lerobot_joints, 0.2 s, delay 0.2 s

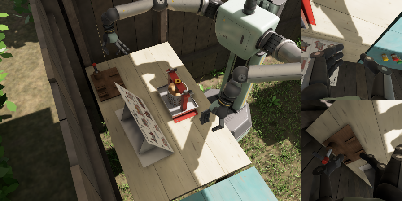R joints 112 32 -146 31 -72 56 -45, 678 -508 187, 14 15 -98, -72 69 0, 40, tips 0 -29 145, 23 103 129, 0 28 146, -23 100 131. L joints 132 48 -125 105 -64 6 52, 620 287 223, 41 -2 -91, 7 100 0, 43, tips 0 31 145, 23 -29 146, 0 -29 146, -23 -29 146. Torso joints 663. Base. Camera 1243 644 1366, -35 -47 -81, -77 63 -4
{"right_j1.pos": 111.5, "right_j2.pos": 31.9, "right_j3.pos": -145.9, "right_j4.pos": 30.6, "right_j5.pos": -71.9, "right_j6.pos": 55.8, "right_j7.pos": -44.7, "right_grip.pos": 32, "right_thumb_x.pos": 0.0, "right_thumb_y.pos": -29.4, "right_thumb_z.pos": 144.7, "right_index_x.pos": 23.0, "right_index_y.pos": 102.6, "right_index_z.pos": 129.3, "right_middle_x.pos": 0.0, "right_middle_y.pos": 28.2, "right_middle_z.pos": 146.1, "right_ring_x.pos": -23.0, "right_ring_y.pos": 100.5, "right_ring_z.pos": 131.1, "left_j1.pos": 131.7, "left_j2.pos": 47.8, "left_j3.pos": -125.3, "left_j4.pos": 105.4, "left_j5.pos": -64.3, "left_j6.pos": 6.0, "left_j7.pos": 51.8, "left_grip.pos": 34, "left_thumb_x.pos": 0.0, "left_thumb_y.pos": 30.8, "left_thumb_z.pos": 144.7, "left_index_x.pos": 23.0, "left_index_y.pos": -28.6, "left_index_z.pos": 146.0, "left_middle_x.pos": 0.0, "left_middle_y.pos": -29.5, "left_middle_z.pos": 146.5, "left_ring_x.pos": -23.0, "left_ring_y.pos": -29.1, "left_ring_z.pos": 146.3, "t1.pos": 662.9, "forward.pos": 0.0, "left.pos": 0.0, "turn_left.pos": 0.0}

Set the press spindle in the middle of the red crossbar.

{"right_j1.pos": 111.9, "right_j2.pos": 32.3, "right_j3.pos": -145.2, "right_j4.pos": 31.1, "right_j5.pos": -72.4, "right_j6.pos": 55.1, "right_j7.pos": -45.1, "right_grip.pos": 31, "right_thumb_x.pos": 0.0, "right_thumb_y.pos": -29.2, "right_thumb_z.pos": 144.8, "right_index_x.pos": 23.0, "right_index_y.pos": 102.6, "right_index_z.pos": 129.4, "right_middle_x.pos": 0.0, "right_middle_y.pos": 27.8, "right_middle_z.pos": 146.0, "right_ring_x.pos": -23.0, "right_ring_y.pos": 103.1, "right_ring_z.pos": 128.5, "left_j1.pos": 131.9, "left_j2.pos": 48.0, "left_j3.pos": -125.2, "left_j4.pos": 105.8, "left_j5.pos": -64.5, "left_j6.pos": 6.0, "left_j7.pos": 52.0, "left_grip.pos": 34, "left_thumb_x.pos": 0.0, "left_thumb_y.pos": 30.9, "left_thumb_z.pos": 144.6, "left_index_x.pos": 23.0, "left_index_y.pos": -28.7, "left_index_z.pos": 146.0, "left_middle_x.pos": 0.0, "left_middle_y.pos": -29.4, "left_middle_z.pos": 146.6, "left_ring_x.pos": -23.0, "left_ring_y.pos": -28.7, "left_ring_z.pos": 146.2, "t1.pos": 662.8, "forward.pos": 82.5, "left.pos": -22.8, "turn_left.pos": 0.2}
